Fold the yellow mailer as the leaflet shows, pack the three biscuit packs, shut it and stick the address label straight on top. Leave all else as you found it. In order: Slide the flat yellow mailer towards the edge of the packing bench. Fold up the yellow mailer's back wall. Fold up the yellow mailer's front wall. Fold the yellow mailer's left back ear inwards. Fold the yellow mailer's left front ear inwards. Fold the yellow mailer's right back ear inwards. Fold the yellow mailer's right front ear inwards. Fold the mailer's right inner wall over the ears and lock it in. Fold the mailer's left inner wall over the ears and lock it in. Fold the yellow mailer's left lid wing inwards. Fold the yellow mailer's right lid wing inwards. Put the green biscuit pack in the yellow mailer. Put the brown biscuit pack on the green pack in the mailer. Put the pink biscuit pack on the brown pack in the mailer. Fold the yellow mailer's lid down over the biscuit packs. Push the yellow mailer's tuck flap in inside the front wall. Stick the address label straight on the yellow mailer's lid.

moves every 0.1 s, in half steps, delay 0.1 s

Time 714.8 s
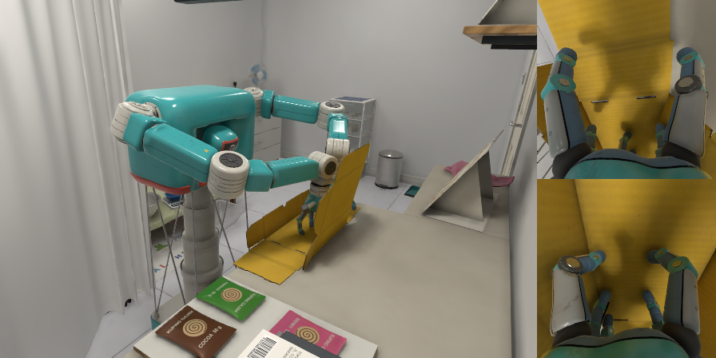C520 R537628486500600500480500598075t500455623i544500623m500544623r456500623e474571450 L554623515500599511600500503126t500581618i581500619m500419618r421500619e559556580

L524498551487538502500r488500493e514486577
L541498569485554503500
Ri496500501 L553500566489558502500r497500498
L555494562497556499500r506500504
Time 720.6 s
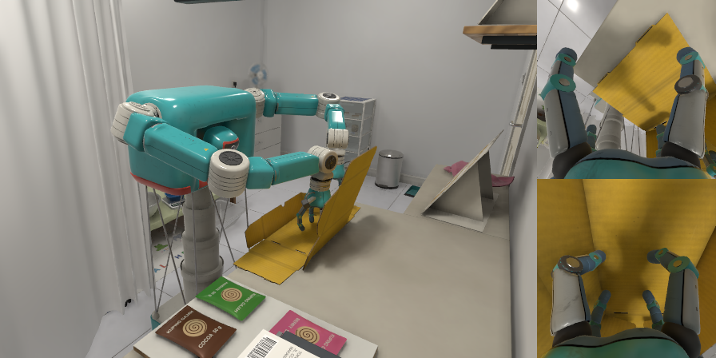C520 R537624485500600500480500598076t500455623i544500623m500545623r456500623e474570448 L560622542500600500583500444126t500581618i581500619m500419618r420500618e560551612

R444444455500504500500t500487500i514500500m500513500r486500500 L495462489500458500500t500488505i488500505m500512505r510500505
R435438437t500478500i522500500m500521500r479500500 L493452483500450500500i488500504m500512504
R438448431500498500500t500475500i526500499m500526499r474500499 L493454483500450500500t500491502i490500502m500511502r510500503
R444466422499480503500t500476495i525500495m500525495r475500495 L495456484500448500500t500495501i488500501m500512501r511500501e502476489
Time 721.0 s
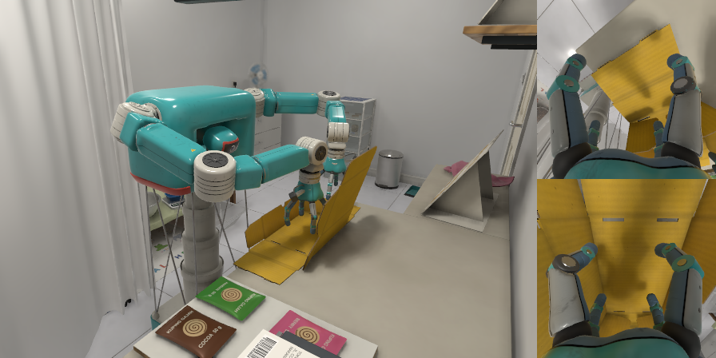C520 R527614475501600500481500598108t500439624i560500624m500560624r440500624e468567437 L559615540500600500595500470126t500571623i570500623m500430623r428500622e561548611

R450482413498462504500 L493456486500448500500i487500500m500513500r513500500
R454494408498454504500m500508496 L492456484502450499500t500497500i488500500m500513500r512500500
R455498405498450504500t500497498 L490458478502454499500t500492500i490500500m500505500r512500500
R455502405498446504500 L483468459500468500500t500490500i495500500m500506500r506500500
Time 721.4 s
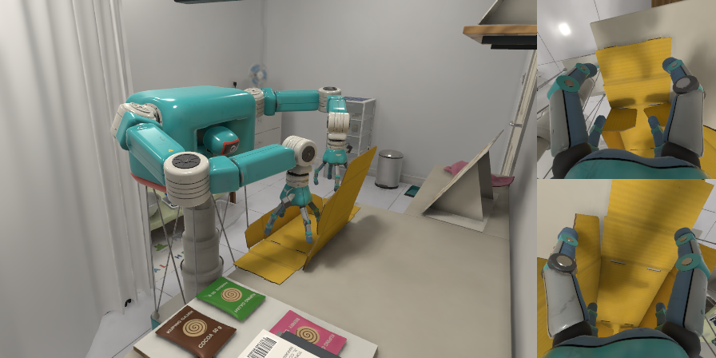C520 R516611456499600499455501589126t500420619i580500619m500580619r420500619e455564423 L558606536500600500600499507108t500566623i556500623m500444623r442500623e561544608

R455504405498446504500 L473480441500484500500t500490500i496500500r505500500
R456504404498448504500 L466486427500494500500t500491500i498500500
R456502404497448502500 L463490422t500495501i486500500m500513500r514500500
R455502405497446502500 L459494419t500501500i499500500m500501500r501500500
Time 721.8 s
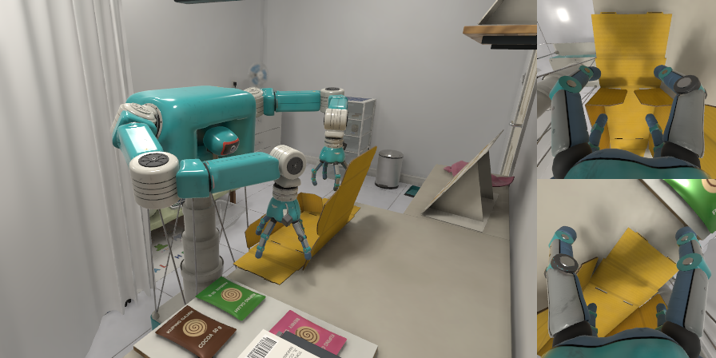C520 R507613435497600496424500565126t500419618i581500619m500581619r420500619e442561413 L552602522500600500598500519092t500553623i551500623m500448623r448500623e562543596

R460502409497450502500 L457498420t500499500i496500500m500505500r505500500
R489506436497468502500 L456500422i506500500m500495500r495500500
R520508465498484501500 L454502420
R537512480 L456504422
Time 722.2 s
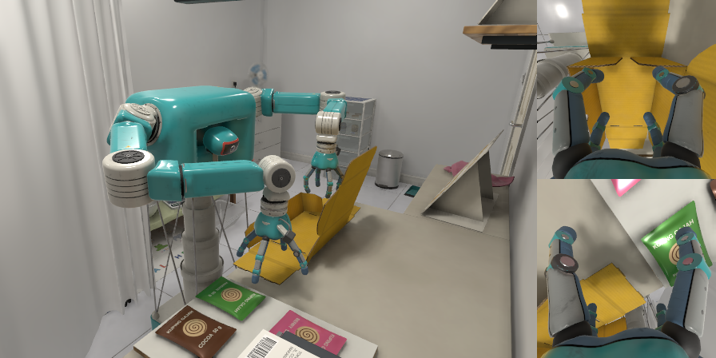C520 R502614419497600494408500540126t500419618i581500619m500581619r420500619e431559408 L543602505500600501598500518087t500552624i548500623m500452623r452500623e559544577

R537510480500496500500 L457508428
R535510480500496500500 L472534454
R535510480499496498500 L491566482
R537512480499496498500 L503582498
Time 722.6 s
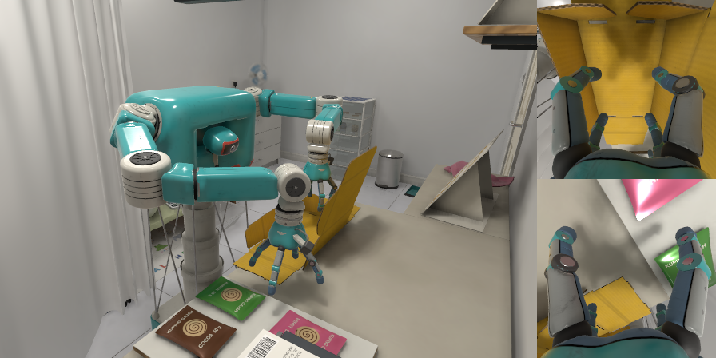C520 R510617414497600494407500537126t500419618i581500619m500581619r420500619e438560411 L536608492500600501598499518089t500552623i551500623m500449623r449500623e553547562

R537510480500494500500 L504580499
R535510480500494500500 L502568499
R533512485499496498500 L500556500
R530520514 L498542501
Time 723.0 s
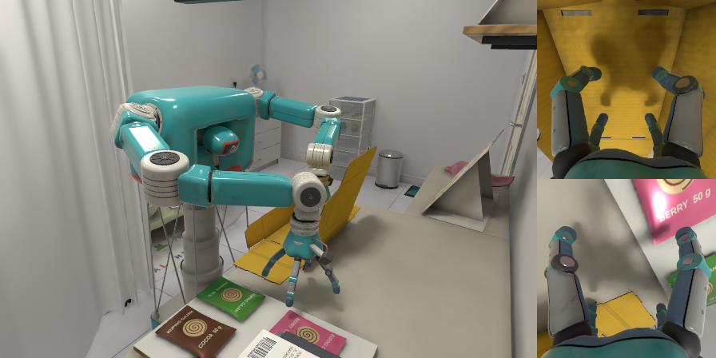C520 R518620410497600494406500533126t500419618i581500619m500581619r420500619e446561415 L537624492500600501598500518089t500552623i551500623m500449623r449500623e552557561

R520528545 L498530501
R496522555 L499516503
R473510549 L498516504
R456498546502506499500
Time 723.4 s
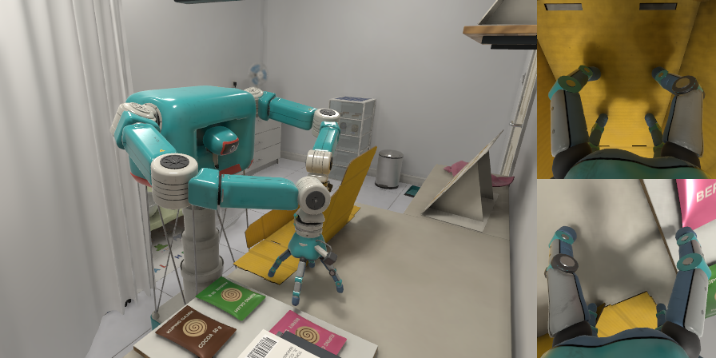C520 R520625418498600493406500533126t500419618i581500619m500581619r420500619e450564418 L537628491500600500598500518090t500552623i552500623m500449623r450500623e551560561

R449494550503512501500 Lr499500501
R453490555504518499500r499500499 Li499500501
R459490561506526498500 Lr498500501
R470490567508534497500 Lt500499499
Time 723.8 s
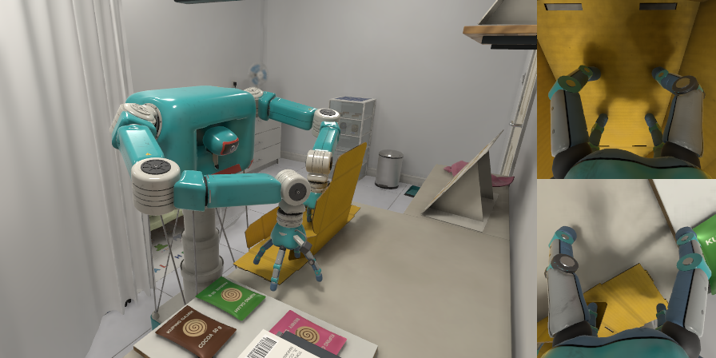C520 R510624429499600495410501543126t500419618i581500619m500581619r421500619e441565414 L537628491500600500598500518090t500552623i552500623m500449623r450500623e551560561

R481494573506542498500
R493494574503548498500r496500498 Lm500499501
R501496574501550502500
R511496572498552504500 Lt500500501
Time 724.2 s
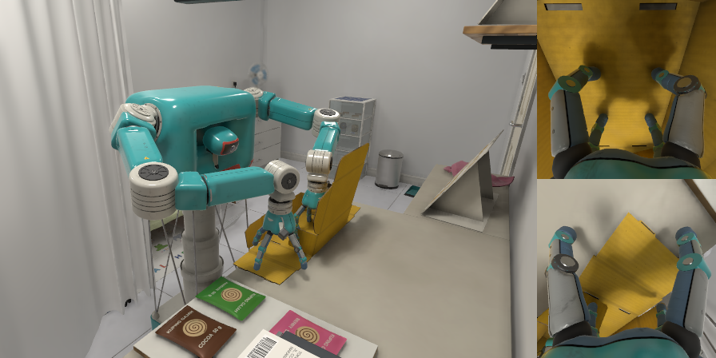C520 R507623445500600499428501569126t500419618i581500619m500581619r421500619e440568414 L537628491500600500598500518089t500551623i552500623m500449623r450500623e551560561

R523498568497552507500r496500498 Li498500502r497500501
R541498559495550511500
R551498545493546512500r496500498
R535498525496528508500
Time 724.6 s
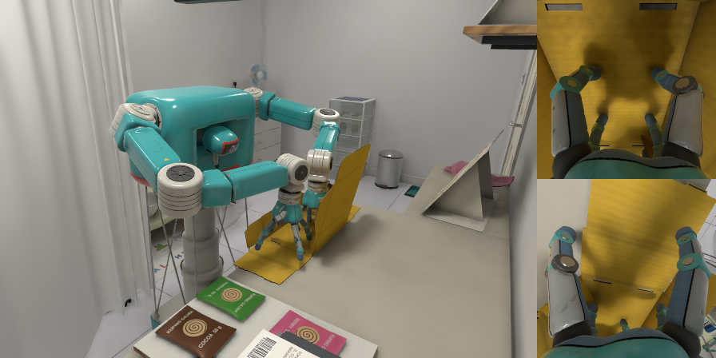C520 R513623458493600497459500591126t500419618i581500619m500581619r419500618e452570422 L537628491500600500598500518089t500551624i552500623m500449623r450500623e551560561

R513498506
hold
Rr499500499 Lr496500500
Rr500500499
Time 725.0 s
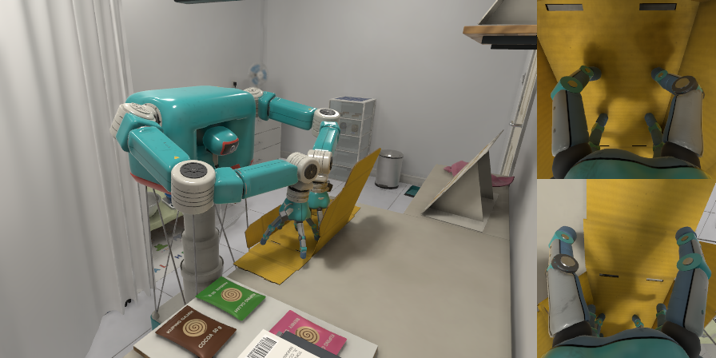C520 R516623460490599496466500594126t500419618i581500619m500581619r417500617e457570426 L537628491500600500598500518089t500551624i551500624m500449623r450500623e551560561

R500498500
R502498499 Li498500500
R505500497r500500501
hold
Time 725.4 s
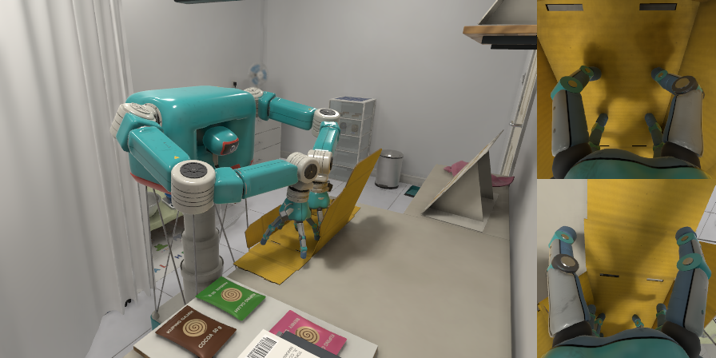C520 R516623460490599496466500594126t500419618i581500619m500581619r418500617e457570426 L537628491500600500598500518089t500551624i551500623m500449623r449500623e551560561

Lr495500500
R500498500r501500500
Rr501500500
Lt500501499i498500501m500498500
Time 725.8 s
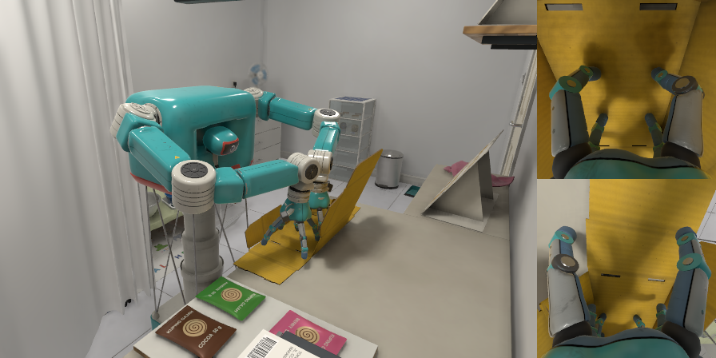C520 R516623460491599496466500594126t500419618i581500619m500581619r419500618e458570426 L537628491500600500598500518089t500551624i552500623m500449623r449500623e551560561

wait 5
Lr494500500
Lt500499501
Lm500498500
hold
R488498489501490497500
R461498466503468491500
